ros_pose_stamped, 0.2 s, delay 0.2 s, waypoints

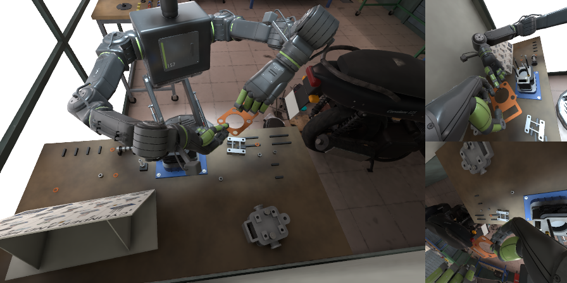R 550 -37 1063, -27 96 0, 9 3 -100, 0, tips 16 43 123, 23 53 125, 7 52 125, -10 42 56, -22 42 51. L 538 38 1106, -12 -5 -99, -25 97 -2, 18, tips 17 -24 106, 17 -71 108, 6 -43 74, -10 -40 66, -22 -39 59. Base. Camera 829 -229 1498, -48 27 -83, 44 90 3
right_pose: {position: {x: 0.5497, y: -0.0374, z: 1.0629}, orientation: {x: -0.693, y: -0.130, z: 0.064, w: 0.706}}
right_gripper: {position: 0.0000}
right_thumb: {thumb_x: 0.0157, thumb_y: 0.0425, thumb_z: 0.1233}
right_index: {index_x: 0.0230, index_y: 0.0531, index_z: 0.1249}
right_middle: {middle_x: 0.0065, middle_y: 0.0516, middle_z: 0.1248}
right_ring: {ring_x: -0.0100, ring_y: 0.0421, ring_z: 0.0560}
right_little: {little_x: -0.0220, little_y: 0.0417, little_z: 0.0507}
left_pose: {position: {x: 0.5383, y: 0.0382, z: 1.1056}, orientation: {x: 0.127, y: -0.990, z: 0.018, w: 0.062}}
left_gripper: {position: 0.0185}
left_thumb: {thumb_x: 0.0169, thumb_y: -0.0235, thumb_z: 0.1062}
left_index: {index_x: 0.0168, index_y: -0.0705, index_z: 0.1076}
left_middle: {middle_x: 0.0065, middle_y: -0.0435, middle_z: 0.0742}
left_ring: {ring_x: -0.0098, ring_y: -0.0404, ring_z: 0.0661}
left_little: {little_x: -0.0216, little_y: -0.0393, little_z: 0.0592}
base: {forward: 0.0000, left: 0.0000, turn_left: 0.000}

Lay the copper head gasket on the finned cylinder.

right_pose: {position: {x: 0.5389, y: -0.0526, z: 1.0676}, orientation: {x: -0.693, y: -0.130, z: 0.064, w: 0.706}}
right_thumb: {thumb_x: 0.0223, thumb_y: 0.0843, thumb_z: 0.0944}
right_index: {index_x: 0.0181, index_y: 0.0303, index_z: 0.1128}
right_middle: {middle_x: 0.0041, middle_y: 0.0298, middle_z: 0.1101}
right_ring: {ring_x: -0.0096, ring_y: 0.0410, ring_z: 0.0573}
right_little: {little_x: -0.0216, little_y: 0.0417, little_z: 0.0505}
left_pose: {position: {x: 0.5383, y: 0.0381, z: 1.1053}, orientation: {x: 0.133, y: -0.989, z: 0.017, w: 0.059}}
left_gripper: {position: 0.0192}
left_thumb: {thumb_x: 0.0169, thumb_y: -0.0236, thumb_z: 0.1062}
left_index: {index_x: 0.0166, index_y: -0.0706, index_z: 0.1075}
left_middle: {middle_x: 0.0065, middle_y: -0.0435, middle_z: 0.0743}
left_ring: {ring_x: -0.0098, ring_y: -0.0405, ring_z: 0.0664}
left_little: {little_x: -0.0214, little_y: -0.0393, little_z: 0.0586}
base: {forward: 0.0000, left: -0.0001, turn_left: 0.000}
